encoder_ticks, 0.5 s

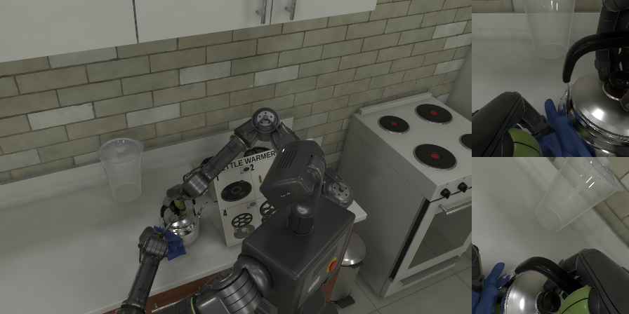R joints 110 11 -116 103 68 -71 106, 487 4 111, -2 -1 -100, 99 -13 -2, 31, tips 15 23 125, 20 67 124, 4 71 125, -13 71 122, -28 73 109. L joints 42 46 -59 116 37 -55 79, 476 85 33, 2 -54 -84, -100 -5 1, 3, tips 9 -35 125, 21 -49 125, 3 -56 127, -13 -48 122, -28 -48 109. Torso joints 469. Base. Camera -308 676 1206, 49 -60 -63, -75 -66 5
3303,2169,723,3215,2823,1241,3252,31,15,23,125,20,67,124,4,71,125,-13,71,122,-28,73,109,2528,2576,1381,3368,2468,1423,2942,3,9,-35,125,21,-49,125,3,-56,127,-13,-48,122,-28,-48,109,469,0,0,2048

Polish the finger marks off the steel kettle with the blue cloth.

3287,2171,717,3209,2827,1254,3245,41,15,22,124,21,72,126,4,86,130,-13,71,122,-28,73,109,2601,2567,1342,3213,2755,1568,2641,0,18,-69,111,19,-33,117,4,-43,121,-13,-47,121,-28,-48,109,469,0,0,2048
